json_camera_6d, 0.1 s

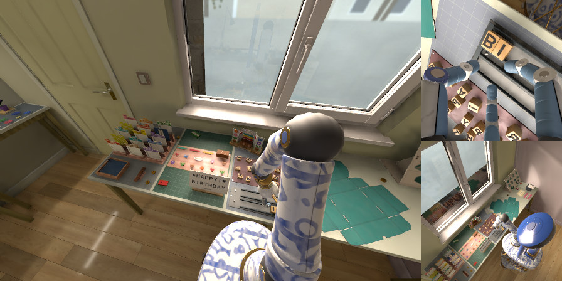R 308 297 707, 43 70 56, -87 16 47, 43, tips 0 -29 147, 25 15 146, -25 15 146. Base. Head 13 45. Camera 1535, 0 -70 -71
{"arm": {"position": [0.308, 0.297, 0.707], "rotation": [-0.242, 0.693, -0.679, -0.869, 0.156, 0.469], "gripper": 0.043, "thumb": [0.000, -0.029, 0.147], "index": [0.025, 0.015, 0.146], "middle": [-0.025, 0.015, 0.146]}, "base": [0.000, 0.000, 0.000], "head": [0.226, 0.789]}

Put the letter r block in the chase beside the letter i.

{"arm": {"position": [0.276, 0.258, 0.746], "rotation": [-0.266, 0.691, -0.672, -0.868, 0.133, 0.479], "gripper": 0.043, "thumb": [0.000, -0.030, 0.146], "index": [0.025, 0.015, 0.146], "middle": [-0.025, 0.015, 0.147]}, "base": [0.000, 0.000, 0.000], "head": [0.226, 0.789]}
